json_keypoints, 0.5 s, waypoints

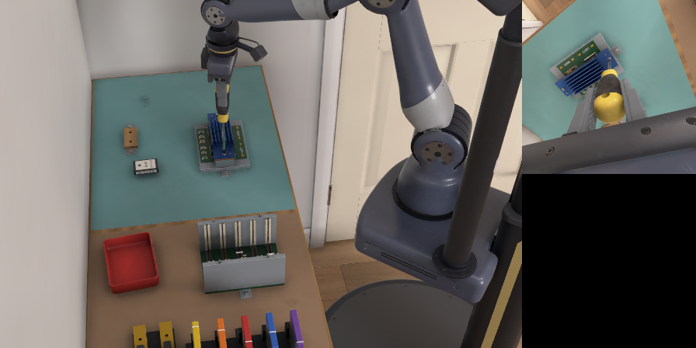R 520 126 214, 1 1 -100, -41 91 1, 31. Base. Camera -256 1214 1245, 38 -61 -69, -85 -53 0
{"arm": {"points": [518.6, 124.1, 334.4, 530.0, 102.4, 214.2, 509.0, 148.8, 214.7]}, "base": [0.0, 0.0, 0.000]}

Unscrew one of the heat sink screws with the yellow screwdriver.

{"arm": {"points": [523.1, 122.0, 332.9, 533.2, 122.8, 213.0, 513.2, 123.4, 212.9]}}
